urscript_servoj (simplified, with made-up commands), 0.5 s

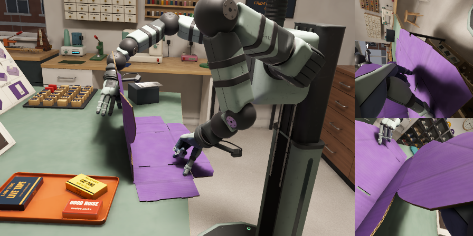R joints 105 29 56 81 16 -29 -100, 567 -49 75, 10 16 -98, 14 98 17, 23, tips 46 87 63, 22 118 85, 3 129 86, -15 121 82. L joints 119 14 -26 139 -67 19 -141, 366 188 9, 49 5 -87, -12 99 -1, 63, tips 11 13 102, 12 -89 104, 5 -37 63, -8 -34 56. Torso joints 714. Base. Camera 521 937 442, -17 -92 -36, -99 16 5
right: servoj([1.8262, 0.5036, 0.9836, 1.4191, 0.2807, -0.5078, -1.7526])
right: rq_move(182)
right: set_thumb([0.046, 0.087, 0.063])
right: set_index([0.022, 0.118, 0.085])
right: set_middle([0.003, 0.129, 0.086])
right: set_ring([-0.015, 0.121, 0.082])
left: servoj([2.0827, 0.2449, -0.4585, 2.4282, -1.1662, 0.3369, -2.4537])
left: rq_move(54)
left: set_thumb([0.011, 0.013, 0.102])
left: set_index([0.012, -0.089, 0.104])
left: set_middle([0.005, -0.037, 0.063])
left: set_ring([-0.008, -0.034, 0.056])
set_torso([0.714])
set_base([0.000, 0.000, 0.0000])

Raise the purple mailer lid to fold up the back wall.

right: servoj([1.9294, 0.5742, 0.8957, 1.8349, 0.3557, -0.2307, -1.7122])
right: rq_move(181)
right: set_thumb([0.047, 0.088, 0.063])
right: set_index([0.022, 0.120, 0.081])
right: set_middle([0.004, 0.129, 0.086])
right: set_ring([-0.015, 0.122, 0.081])
left: servoj([2.0655, 0.2485, -0.4525, 2.4062, -1.1616, 0.3291, -2.4436])
left: rq_move(101)
left: set_thumb([0.020, 0.003, 0.105])
left: set_index([0.017, -0.088, 0.105])
set_base([0.000, 0.000, -0.0006])
